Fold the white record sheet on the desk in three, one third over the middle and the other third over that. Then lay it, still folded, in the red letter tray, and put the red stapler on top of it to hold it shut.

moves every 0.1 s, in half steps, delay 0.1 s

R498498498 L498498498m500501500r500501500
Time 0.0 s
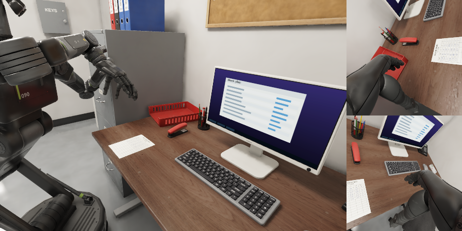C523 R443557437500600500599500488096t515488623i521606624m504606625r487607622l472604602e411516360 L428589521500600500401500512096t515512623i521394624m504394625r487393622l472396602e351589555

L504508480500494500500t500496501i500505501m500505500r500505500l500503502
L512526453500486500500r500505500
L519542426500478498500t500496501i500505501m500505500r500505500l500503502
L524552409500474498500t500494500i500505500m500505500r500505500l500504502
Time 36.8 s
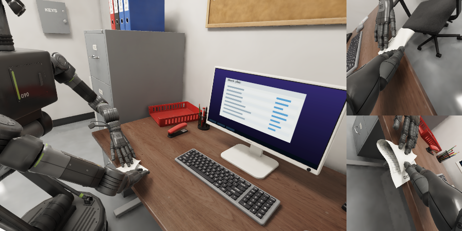C523 R463646388517598510511488599028t556604575i527641599m505651604r483642601l460623585e401552335 L434643439498600497441501581028t555396574i526360601m503346601r483358600l460377585e381602527

R521476496484476497500i500499500m500499502
R529478499481468495500i499502498m500502498e526488539
R525486498481468495500i499503497m500503497e520500536
R516500501489478496500e512514526
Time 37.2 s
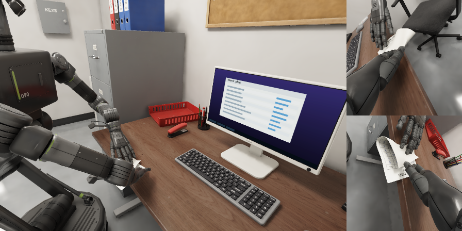C523 R468642387519598502492499600028t556604575i527643598m505652604r483642601l460623585e406549342 L434643440498600497441501581028t555396574i526360601m503347601r483358600l460377585e381602527

R506512501496490499500m500501498e505522517
R500516500e501522508
R500514500
R498512500498500500500
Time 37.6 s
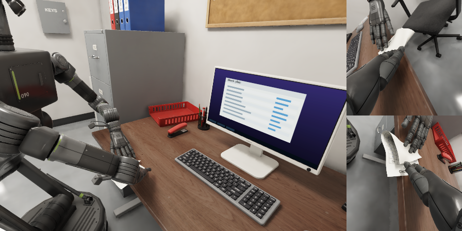C523 R469644387519598502487500599031t556604575i527645595m504655599r483642601l460623585e406553344 L434643439498600497441501581028t555396574i526360601m503347601r483358600l460377585e381602527

Rm500498503 L498500500
Rm500497504 L498494500
R498506502i501497504m501498503 L498486500
Rm501497504 L496476501502500502500
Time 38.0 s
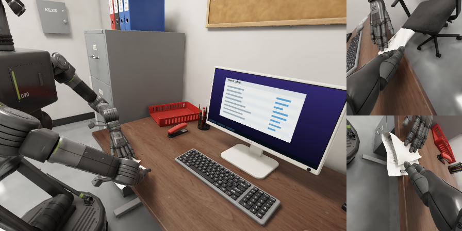C523 R469644387519598503487499599032t556604575i526646594m504656599r483642601l460623585e406553344 L434642439498600498441501581027t555396574i526360602m504348603r483358600l460377585e382602527

Ri501496505m501496505 L494470501502496502500
Rm501495506 L490464500500494500500
Ri501495505 L486460500500490500500
Rm501495506 L482458499500486500500
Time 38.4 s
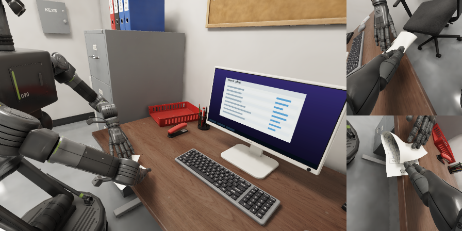C523 R469644387519598504487499599031t556604575i526645595m504655601r483642601l460623585e406553344 L432636440497600498438500578026t555396574i526360602m505350605r483358601l460377585e382602528

Ri501495505 L476456496502482498500
L471454493502478498500
L467452490502474498500
L465452490503468496500
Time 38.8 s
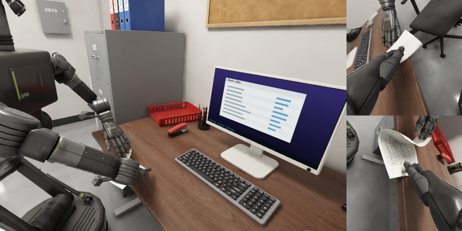C523 R469644387519598504487499599030t556604575i526644596m505654601r483642601l460623585e406553344 L427627439499600498427500568026t555396574i526360602m505350605r483358601l460377585e381604524

Ri501495505 L466454488505466497500
L477470492502478498500
Ri501495506 L491488496
hold
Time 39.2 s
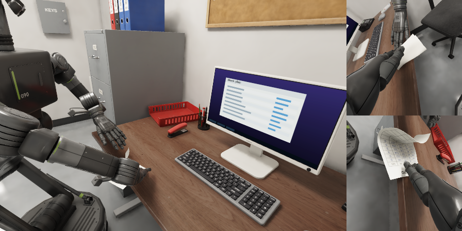C523 R469644387519598504487499599030t556604575i526644596m505654601r483642601l460623585e406553344 L422621437500600499417501556026t555396574i526360602m505350605r483358601l460377585e380607518

hold
Ri502495505m500496504
L500498500
Rm500495505
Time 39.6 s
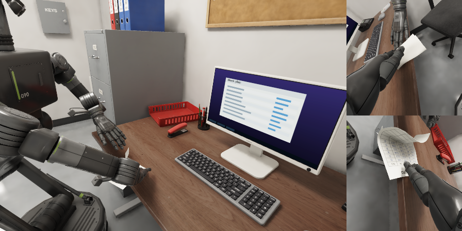C523 R469644387519598504487499599030t556604575i526643597m504654601r483642601l460623585e406553344 L422621437500600500417500556026t555396574i526360602m505350605r483358601l460377585e380607518

R496508497494502499500i502496505 L500498502
R488508498494512499500 L499500506500498500500
R480508496494522499500 L498500510500496500500
R474508497494526501500 L496500513500494502500
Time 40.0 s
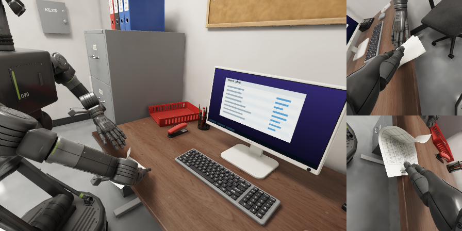C523 R467644387519598503494498600030t556604575i527644597m505653602r483642601l460623585e405552341 L422621438500600500417500555026t555396574i526360602m505350605r483358601l460377585e380607519

R474508497492526501500 L498500514498494502500
R474510499492528501500 L499500516498494502500
R473510501494528499500 L500500514498494500500
R473510501494528501500 L498500514
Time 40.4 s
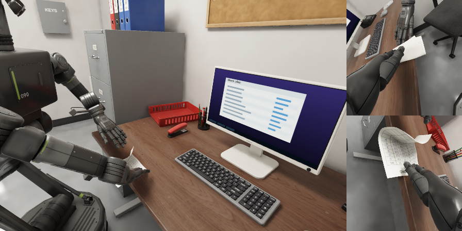C523 R463644387519598499512499599029t556604575i527643597m505653602r483642601l460623585e402547335 L422621441499600498414500551026t555396574i526360602m505350605r483358601l460377585e378607521

R475510502494528501500 L498500514500496500500
R475510504494528501500 L499500516500494502500
R475510506494528501500m500496505 L500500514498494502500
R474510508493526503500i501495504 L500500514498494502500
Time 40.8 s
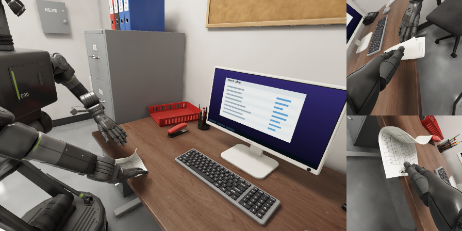C523 R458644388519598496530498595030t556604575i527643597m505653602r483642601l460623585e401542333 L422622443499600498413500548026t555396574i526360602m505350605r483358601l460377585e376607523

R476508508493524503500 L500500514
R483510503493516503500i501496504m499496505
R492510501493508503500m499496504 L499498504500498500500
Rm499497503 L500498500
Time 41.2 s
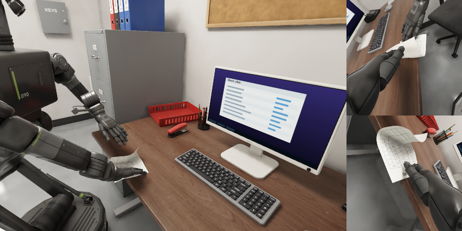C523 R456644389518598494540498592029t556604575i526643597m505654602r483642601l460623585e402539334 L421622445498600497412500547026t555396574i526360602m505350605r483358601l460377585e375607525

Ri502497504
Rm499495505
R496508499
hold
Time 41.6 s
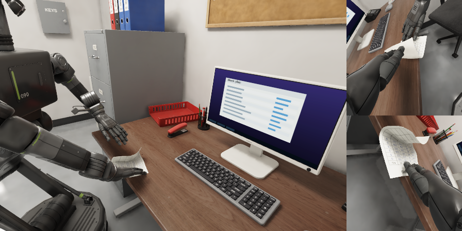C523 R456644389518598494540498592030t556604575i527644597m504653602r483642601l460623585e402539334 L421622445498600497411500546026t555396574i526360602m505350605r483358601l460377585e375607525

hold
hold
L509514506498508498500
Ri502496504 L518528511497516495500
L525536517495520493500
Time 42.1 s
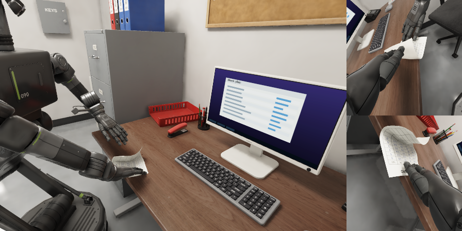C523 R456644389518598494540498592030t556604575i527644597m504653602r483642601l460623585e402539334 L422622445499600497412501548026t555396574i526360602m505350605r483358601l460377585e375606526

L525536517495520493500
L524534512495520495500
L523534506495520495500
Rm500496505 L521534498493516495500
